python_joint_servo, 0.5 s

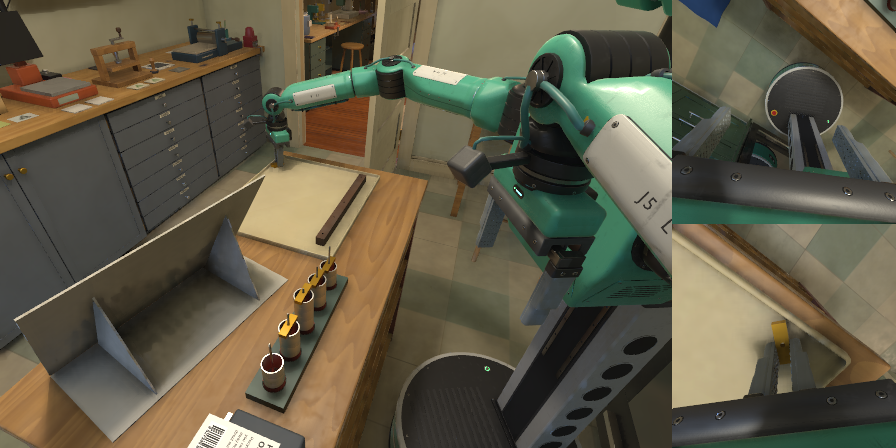R joints 88 58 -108 50 -78 74 -30, 653 -656 25, 0 0 -100, 36 -93 0, 13. L joints 111 54 -72 136 125 -104 88, 332 207 330, 0 0 -100, 0 -100 0, 110. Torso joints 643. Base. Camera 556 487 614, -8 -80 -60, -100 7 3
right.servo_j([1.544, 1.008, -1.891, 0.873, -1.355, 1.298, -0.532])
right.gripper.move(0.013)
left.servo_j([1.937, 0.945, -1.253, 2.373, 2.176, -1.819, 1.540])
left.gripper.move(0.110)
torso.move(0.643)
base.move(0.000, 0.000, 0.000)

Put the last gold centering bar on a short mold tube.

right.servo_j([1.663, 1.055, -1.942, 0.983, -1.366, 1.354, -0.486])
right.gripper.move(0.000)
left.servo_j([1.937, 0.946, -1.252, 2.375, 2.177, -1.819, 1.541])
